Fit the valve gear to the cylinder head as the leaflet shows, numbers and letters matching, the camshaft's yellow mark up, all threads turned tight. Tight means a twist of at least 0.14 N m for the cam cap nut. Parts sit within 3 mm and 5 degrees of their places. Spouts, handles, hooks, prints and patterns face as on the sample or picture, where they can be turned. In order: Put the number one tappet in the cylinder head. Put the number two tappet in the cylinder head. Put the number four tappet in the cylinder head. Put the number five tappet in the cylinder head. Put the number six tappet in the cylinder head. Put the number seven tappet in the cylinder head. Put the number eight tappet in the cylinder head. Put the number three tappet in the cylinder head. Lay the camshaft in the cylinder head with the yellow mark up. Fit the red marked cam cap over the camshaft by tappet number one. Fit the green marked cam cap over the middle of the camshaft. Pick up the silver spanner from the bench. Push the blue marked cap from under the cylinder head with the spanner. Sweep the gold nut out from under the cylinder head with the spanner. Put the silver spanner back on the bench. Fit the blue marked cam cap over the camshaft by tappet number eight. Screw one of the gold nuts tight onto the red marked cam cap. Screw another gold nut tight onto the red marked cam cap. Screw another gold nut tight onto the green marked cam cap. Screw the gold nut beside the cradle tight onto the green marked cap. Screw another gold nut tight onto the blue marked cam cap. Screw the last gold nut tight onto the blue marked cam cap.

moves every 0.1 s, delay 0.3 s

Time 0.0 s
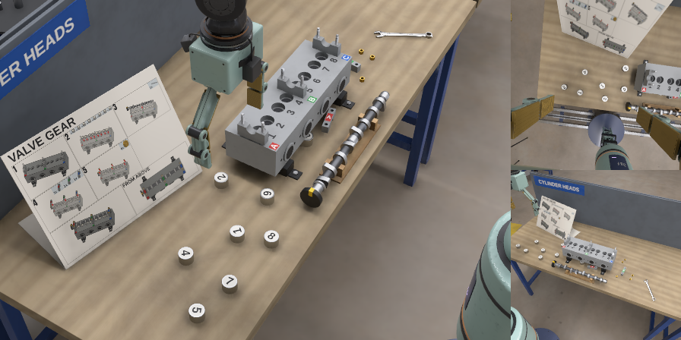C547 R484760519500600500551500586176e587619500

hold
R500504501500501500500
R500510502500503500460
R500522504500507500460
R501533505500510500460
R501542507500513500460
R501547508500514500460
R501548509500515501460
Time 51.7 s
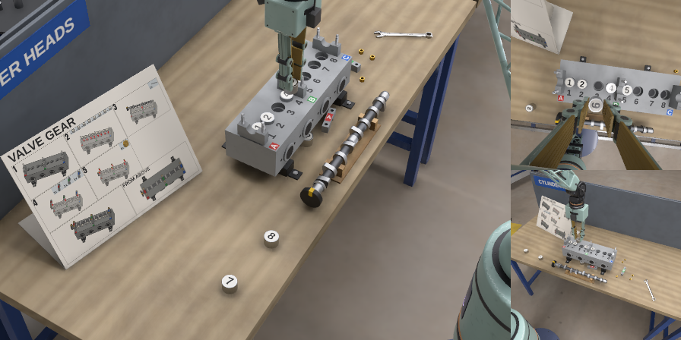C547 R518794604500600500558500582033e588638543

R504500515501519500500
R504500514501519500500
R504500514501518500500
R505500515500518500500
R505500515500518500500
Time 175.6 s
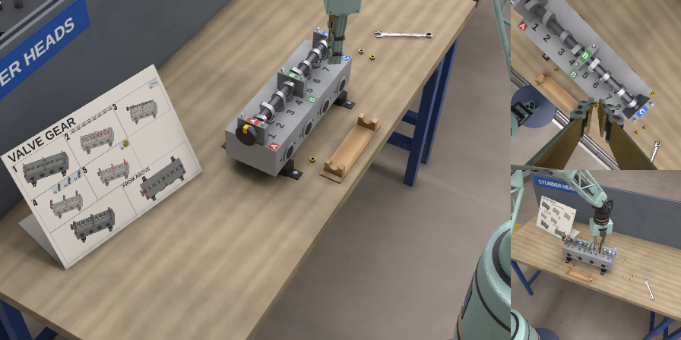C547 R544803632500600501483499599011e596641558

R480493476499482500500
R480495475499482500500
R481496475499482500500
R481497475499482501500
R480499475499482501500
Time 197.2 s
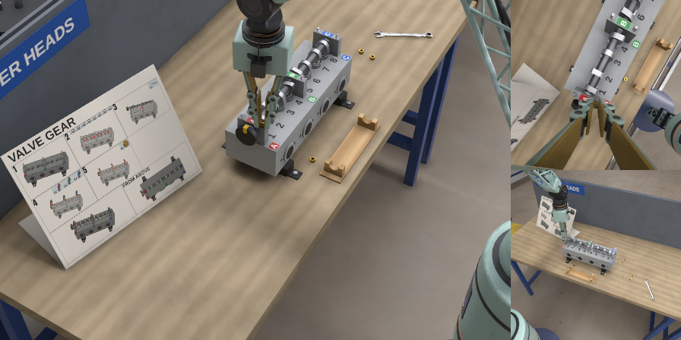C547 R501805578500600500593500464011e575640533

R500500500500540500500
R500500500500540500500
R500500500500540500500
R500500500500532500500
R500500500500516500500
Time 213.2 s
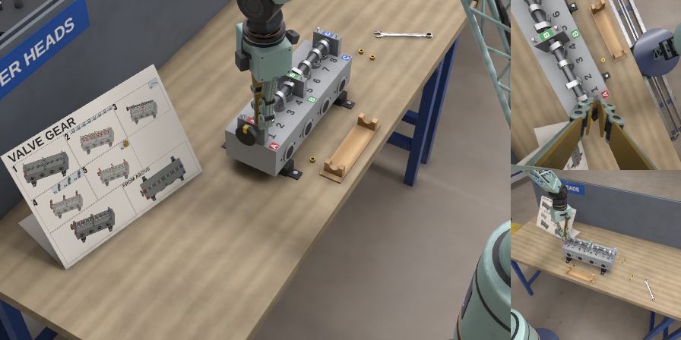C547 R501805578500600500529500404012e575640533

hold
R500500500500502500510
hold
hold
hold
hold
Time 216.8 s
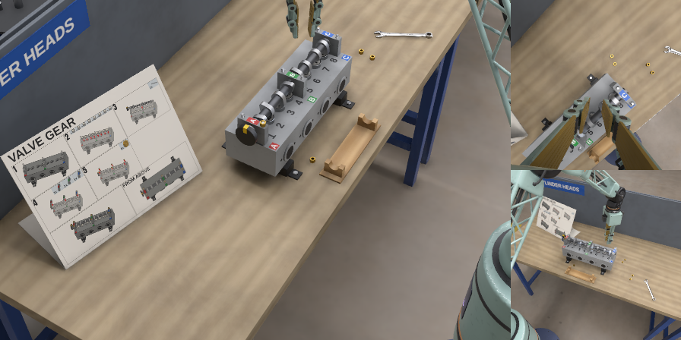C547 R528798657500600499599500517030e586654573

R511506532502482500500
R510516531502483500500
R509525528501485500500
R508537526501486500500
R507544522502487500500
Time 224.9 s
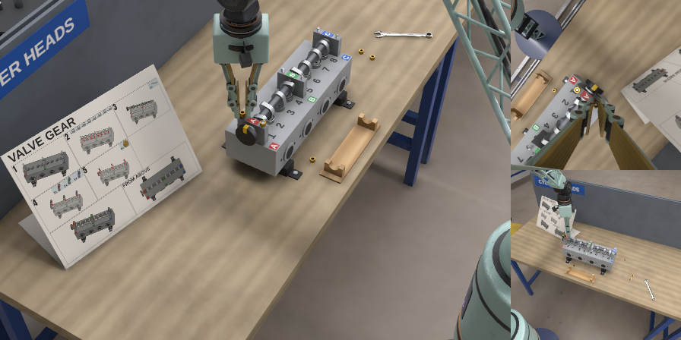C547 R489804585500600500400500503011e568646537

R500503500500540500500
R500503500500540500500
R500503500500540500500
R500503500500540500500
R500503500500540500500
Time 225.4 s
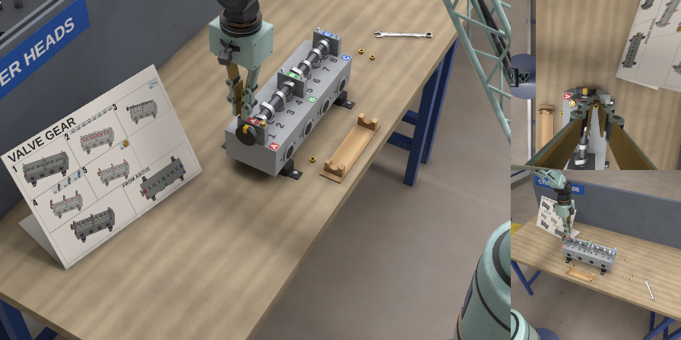C547 R489804585500600500427500569011e568646537

R500503500500540500500
R500503500500540500500
R500503500500540500500
R500503500500540500500
R500503500500540500500
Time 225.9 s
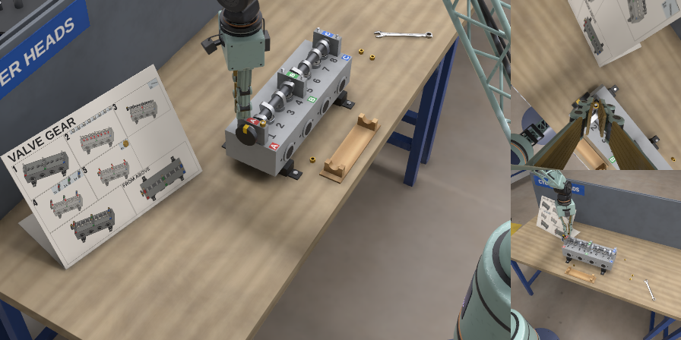C547 R489804585500600500495500600011e568646537

R500503500500539500500
R500503500500539500500
R500503500500540500500
R500503500500540500500
R500503500500540500500
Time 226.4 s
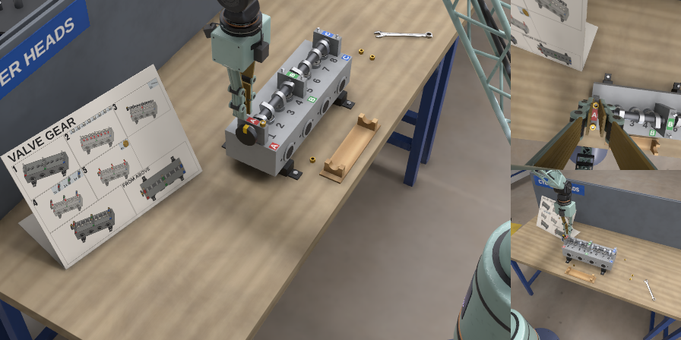C547 R489804585500600500564500577011e568646537

R500503500500540500500
R500503500500540500500
R500503500500540500500
R500503500500540500500
R500503500500539500500
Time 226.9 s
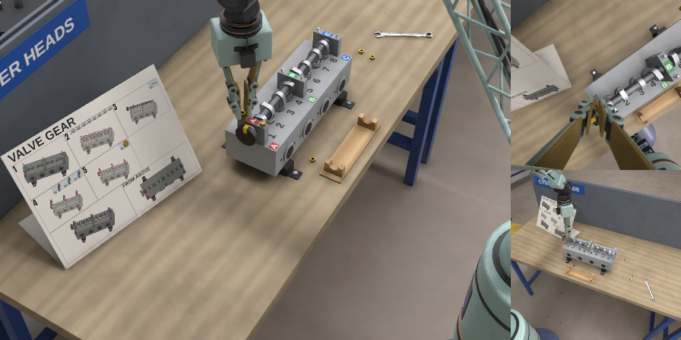C547 R489804585500600500599500512011e568646537

R500503500500540500500
R500503500500540500500
R500503500500540500500
R500503500500540500500
R500503500500540500500
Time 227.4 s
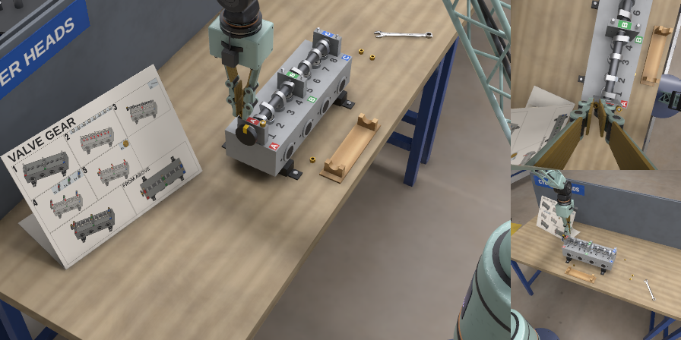C547 R489804585500600500581500441011e568646537

R500503500500540500500
R500503500500540500500
R500503500500540500500
R500503500500540500500
R500503500500532500500
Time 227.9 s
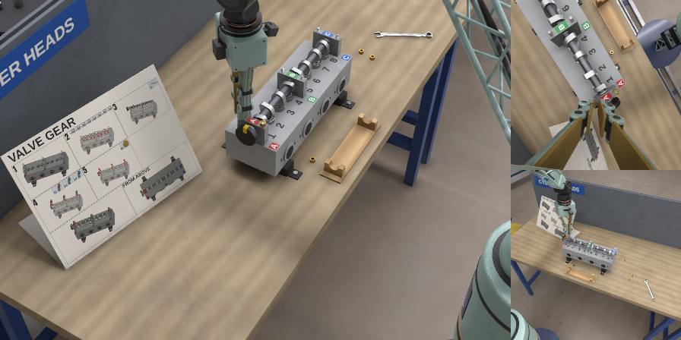C547 R489804585500600500518500402011e568646537

R500503500500516500500
R500503500500505500500
hold
hold
R500503500500497500510
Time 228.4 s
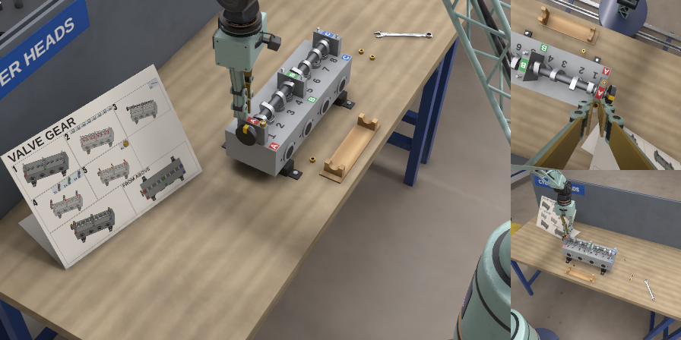C547 R489804585500600500467500406011e568646537

R500503500500492500508
R500503500500479500500
R500502500500466500500
R500500500500461500500
R500499500500460500500
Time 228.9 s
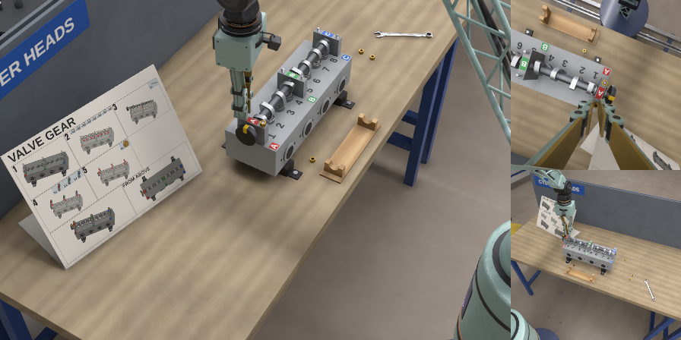C547 R489804585500600500476500403019e567646537

R500500500500460500500
R500500500500460500500
R500500500500461500500
R500500500500461500500
R500500500500460500500
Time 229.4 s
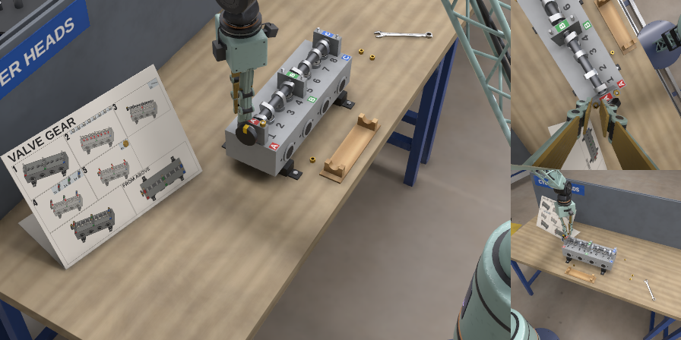C547 R489804585500600500549500413020e568646537

R500500500500460500500
R500500500500460500500
R500500500500460500500
R500500500500460500500
R500500500500461500500
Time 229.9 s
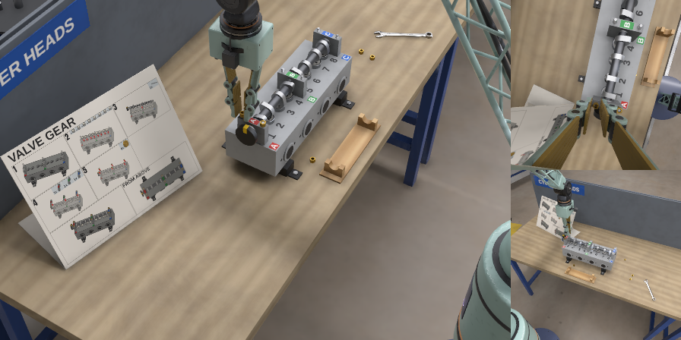C547 R489805585500600500595500470020e568646537

R500500500500461500500
R500500500500460500500
R500500500500460500500
R500500500500461500500
R500500500500460500500
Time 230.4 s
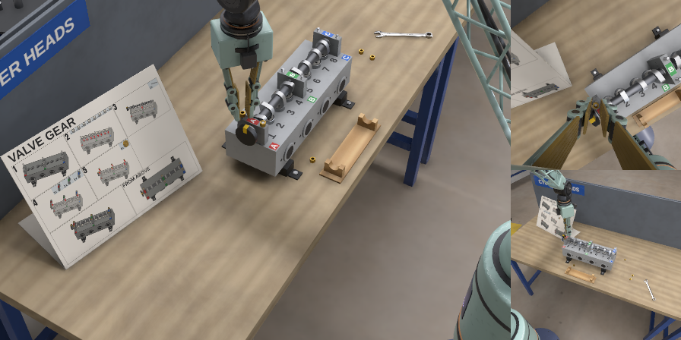C547 R489804585500600500590500544020e568646537

R500500500500460500500
R500500500500461500500
R500500500500461500500
R500500500500460500500
R500500500501460500500
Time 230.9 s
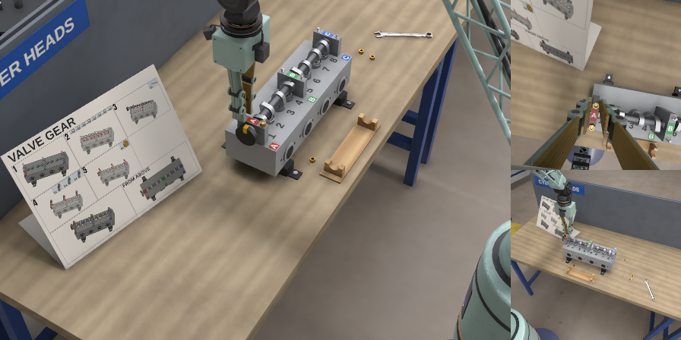C547 R489804585500600500534500594020e568646537

R500500501501460500500
R500500500500460500500
R500500500500461500500
R500500500500461500500
R500499500500460500500
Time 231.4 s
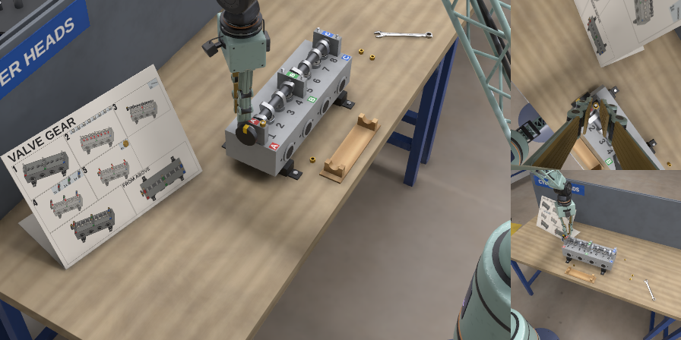C547 R489804585500600500459500591020e568646537

R500500500500460500500
R500501500500461500500
R500500500500461500500
R500500500500460500500
R500500500500466500480
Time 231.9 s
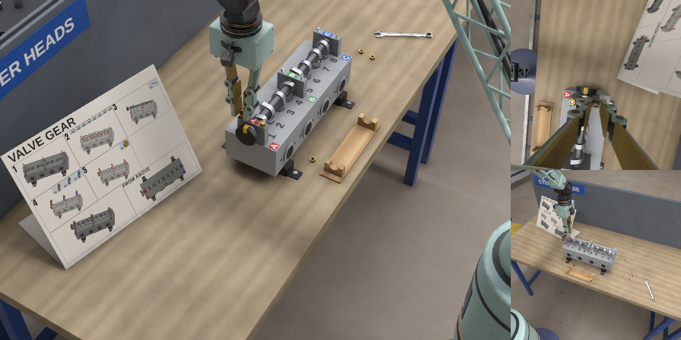C547 R489804585500600500407500538020e568646537

R500500500500480500500
R500500500500493500500
R500500500500501500500
R500500500500512500500
R500500500500527500500
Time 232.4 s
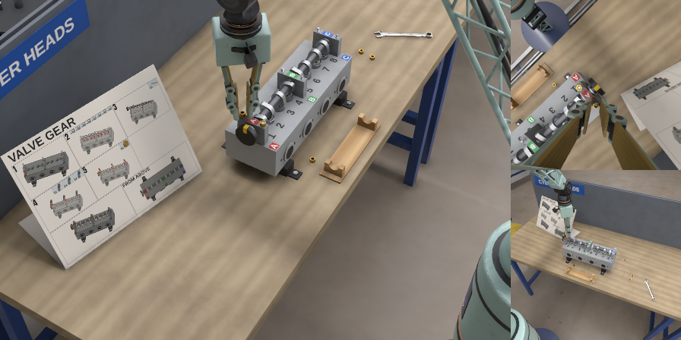C547 R489804585500600500402500483013e568646537

R500500500500538500500
R500500500500541500500
R500500500500540500500
R500500500500540500500
R500500500500540500500
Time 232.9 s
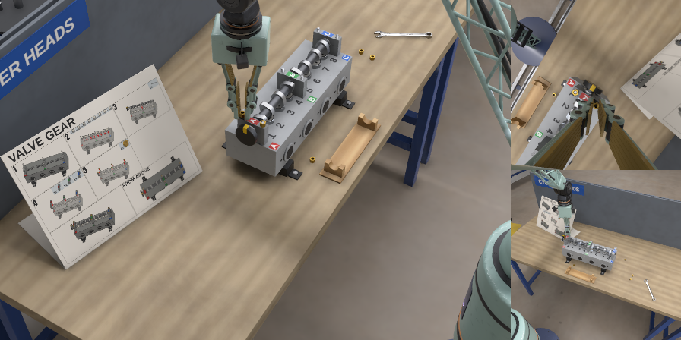C547 R489804585500600500403500526011e568646537

R500500500500540500500
R500500500500540500500
R500500500500540500500
R500500500500540500500
R500500500500540500500
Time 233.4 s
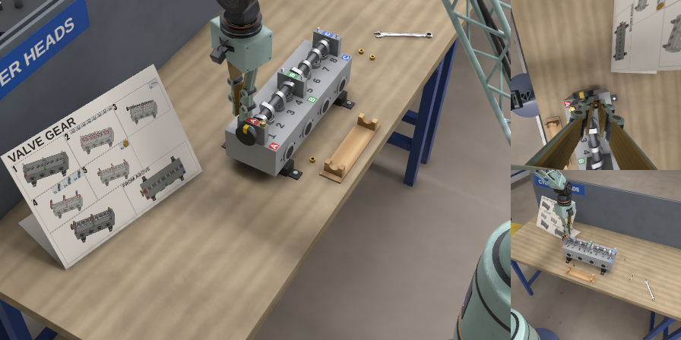C547 R489804585500600500449500586011e568646537

R500500500500540500500
R500500500500540500500
R500500500500541500500
R500500500500540500500
R500500500500540500500
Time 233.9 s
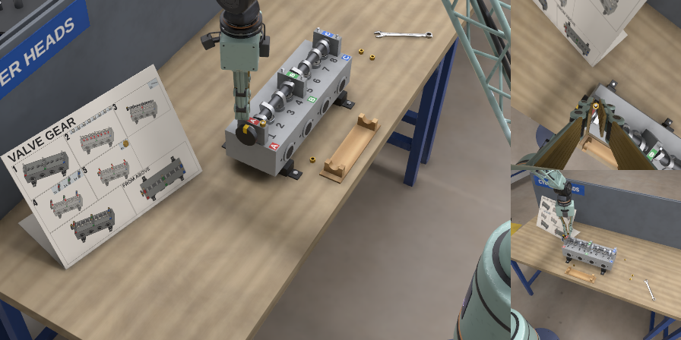C547 R489805585500600500515500599011e568646537

R500500500500540500500
R500500500500540500500
R500500500500540500500
R500500500500540500500
R500500500500541500500
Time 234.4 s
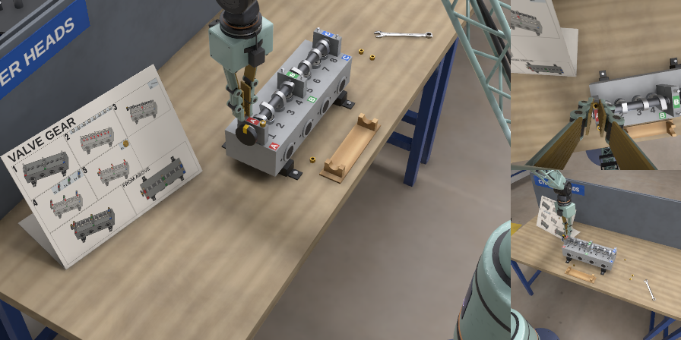C547 R489805585500600500584500554011e567646537

R500500500500540500500
R500500500500540500500
R500500500500540500500
R500500500500540500500
R500500500500541500500
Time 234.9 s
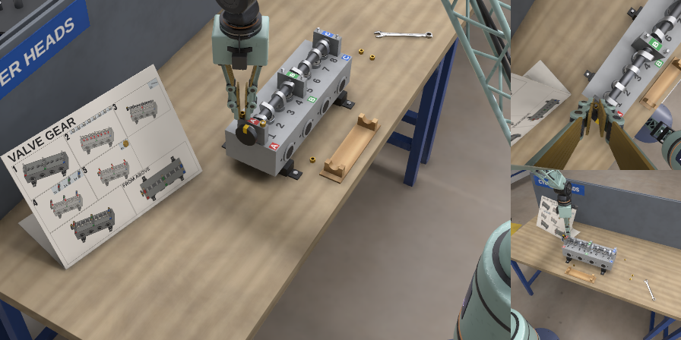C547 R489805585500600500598500480011e567646537

R500500500500540500500
R500500500500540500500
R500500500500540500500
R500500500500540500500
R500500500500540500500
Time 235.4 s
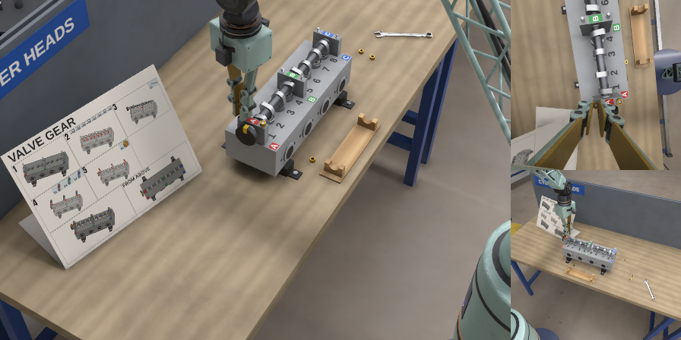C547 R489805585500600500556500417011e567646537

R500500500500540500500
R500500500500539500500
R500500500500526500500
R500500500500510500500
hold
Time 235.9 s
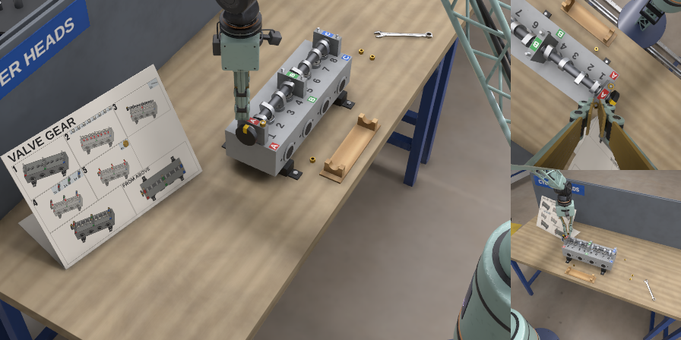C547 R489805585500600500483500401011e567646537

hold
R500500500500497500510
R500500500500492500508
R500500500500479500500
R500500500500467500500
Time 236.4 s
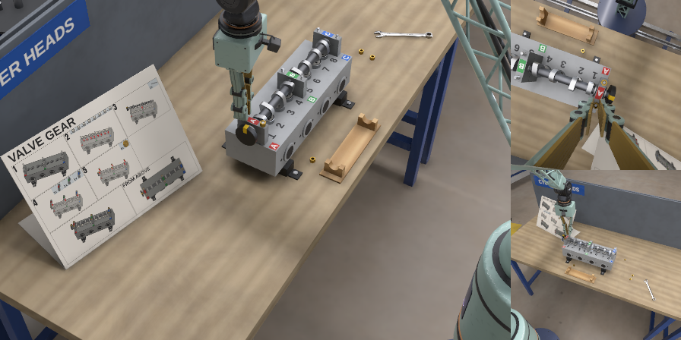C547 R489805585500600500468500405011e567646537

R500500500500461500500
R500500500500460500500
R500500500500460500500
R500500500500460500500
R500500500500460500500
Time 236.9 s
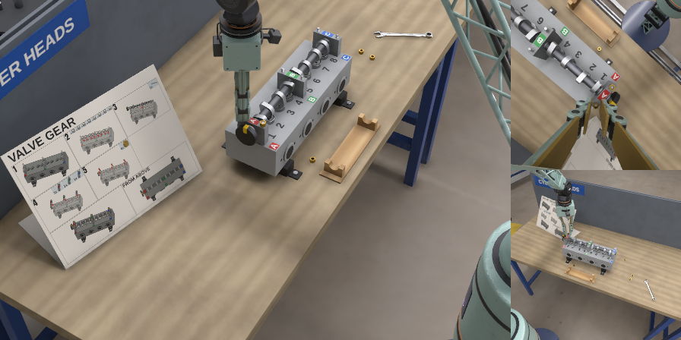C547 R489805585500600500520500402020e567646537

R500499500500461500500
R500499500500460500500
R500500500500460500500
R500501500500460500500
R500500500500460500500
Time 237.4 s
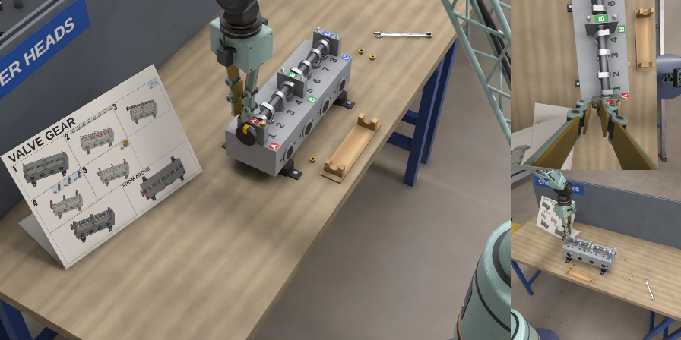C547 R489804585500600500582500443020e568646537

R500500500500461500500
R500500500500461500500
R500500500500460500500
R500500500500460500500
R500500500500461500500
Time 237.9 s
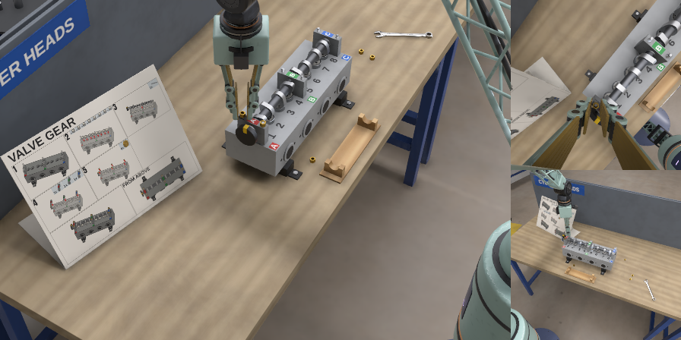C547 R489805585500600500599500515020e568646537

R500500500500460500500
R500500500500460500500
R500500500500460500500
R500500500500461500500
R500499500500461500500
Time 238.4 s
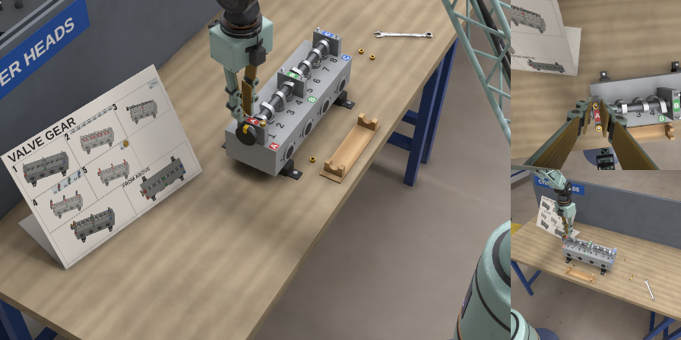C547 R489805585500600500560500580020e568646537

R500499500500460500500
R500500500500460500500
R500500500500461500500
R500500500501461500500
R500500500501460500500
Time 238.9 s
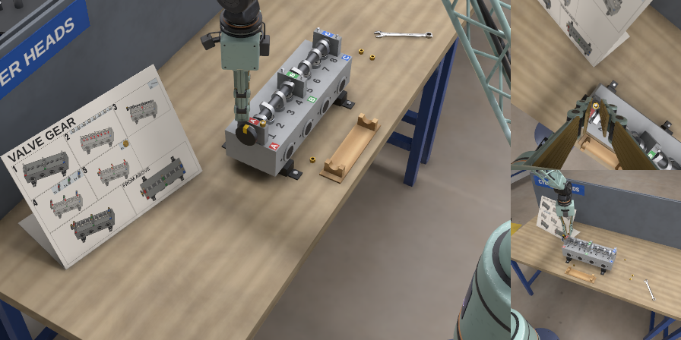C547 R489804585500600500488500599020e568646537

R500500500500460500500
R500500500500460500500
R500500500500461500500
R500500500500461500500
R500501501500460500500
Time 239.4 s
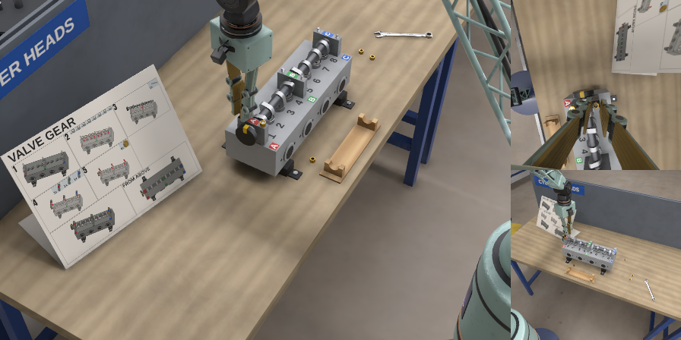C547 R489804585500600500423500564020e568646537

R500500500500460500500
R500499500500467500480
R500500500500480500500
hold
R500500500500501500500
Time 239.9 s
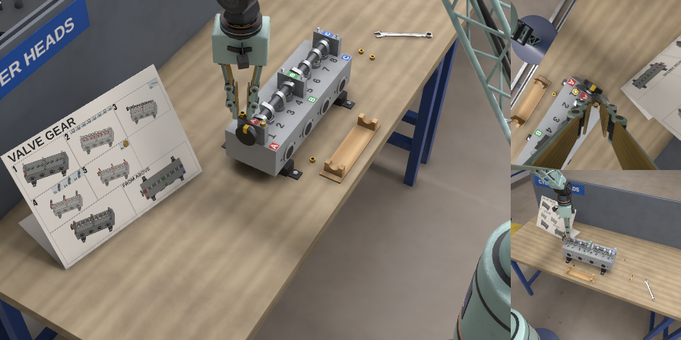C547 R489804585500600500400500494020e568646537

R500500500500512500500
R500500500500527500500
R500500500500537500500
R500500500500540500500
R500500500500540500500
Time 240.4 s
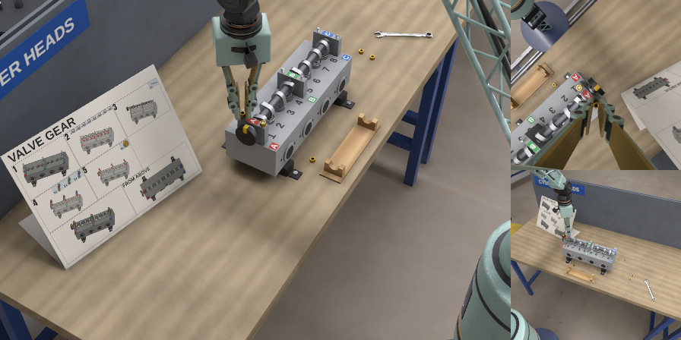C547 R489804585500600500400500496011e568646537

R500500500500540500500
R500500500500540500500
R500500500500540500500
R500500500500540500500
R500500500500540500500
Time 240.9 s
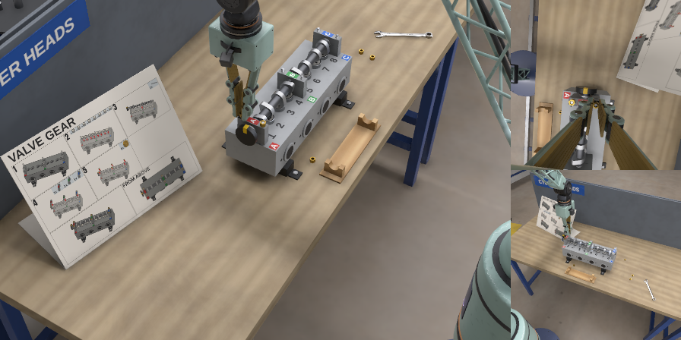C547 R489804585500600500425500566011e568646537

R500500500500540500500
R500500500500540500500
R500500500500540500500
R500500500500540500500
R500500500500540500500
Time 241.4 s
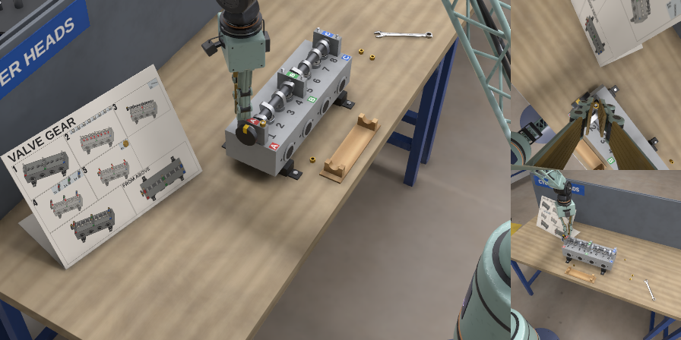C547 R489804585500600500492500600011e568646537

R500500500500540500500
R500500500500541500500
R500500500500541500500
R500500500500540500500
R500500500500540500500
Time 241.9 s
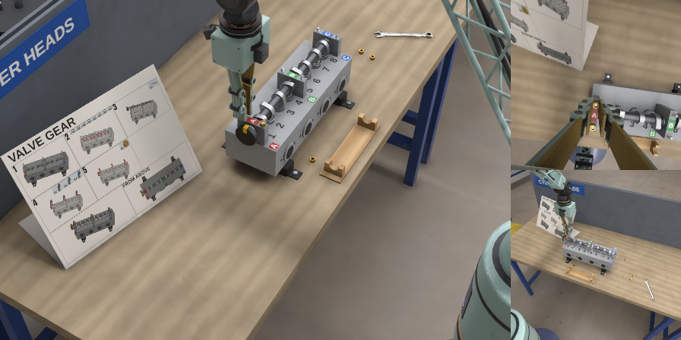C547 R489804585500600500564500577011e567646537

R500500500500540500500
R500500500500540500500
R500500500500540500500
R500500500500540500500
R500500500500540500500
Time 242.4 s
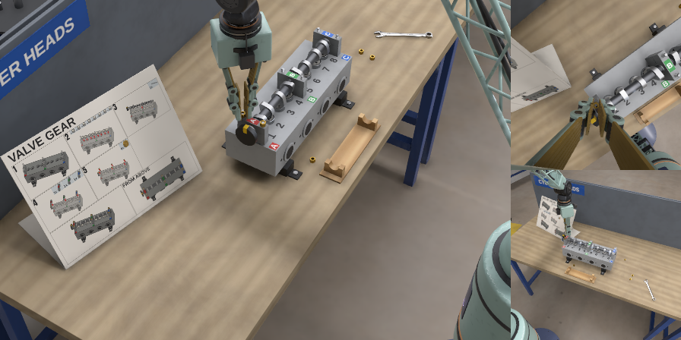C547 R489805585500600500599500511011e567646537

R500500500500540500500
R500500500500540500500
R500500500500540500500
R500500500500540500500
R500500500500540500500
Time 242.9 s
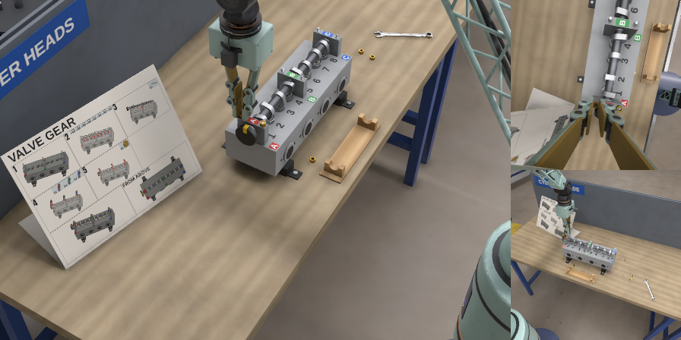C547 R489805585500600500579500438011e567646537

R500500500500540500500
R500500500500540500500
R500500500500540500500
R500500500500539500500
R500500500500527500500
